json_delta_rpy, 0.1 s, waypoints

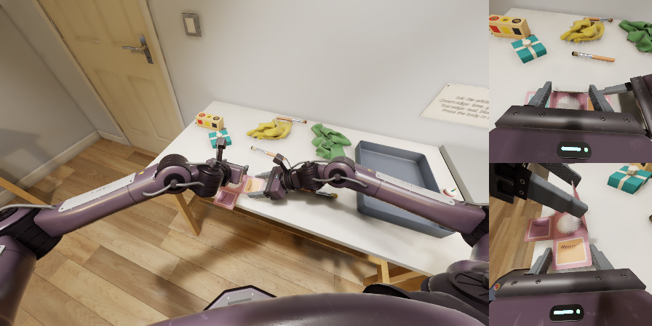R 482 -108 16, 38 69 -61, 87 -49 -2, 73. L 538 -45 79, 70 -39 -60, -49 -87 -1, 73. Base. Head -9 48. Camera 130 -13 545, 66 -11 -74, -16 -99 0

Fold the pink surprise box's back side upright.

{"right": {"position": {"x": 2.3, "y": -1.4, "z": -2.1}, "rotation": {"roll": -0.8, "pitch": -0.4, "yaw": -0.6}, "grip": 0.58}, "left": {"position": {"x": -21.2, "y": 12.1, "z": -26.1}, "rotation": {"roll": 0.8, "pitch": 1.4, "yaw": -0.4}, "grip": 0.57}, "head": {"pan": 0.1, "tilt": -0.1}}
